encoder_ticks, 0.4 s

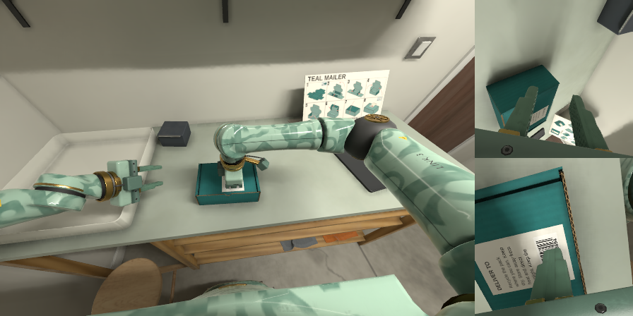R joints 83 17 -94 100 107 -102 28, 419 -25 86, 4 0 -100, -100 4 -4, 0. L joints 83 76 -103 133 44 -34 -11, 439 211 144, 60 -49 -63, 71 -3 70, 40. Torso joints 375. Base. Head -6 49. Camera 131 -8 549, 66 -7 -75, -10 -99 0
2993,2243,977,3185,3262,889,2366,0,2989,2910,873,3559,2545,1659,1918,40,375,0,0,2048,1982,2601

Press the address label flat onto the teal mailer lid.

3052,2340,1007,3279,3346,841,2375,40,2988,2908,873,3559,2544,1657,1920,40,375,0,0,2048,1982,2601
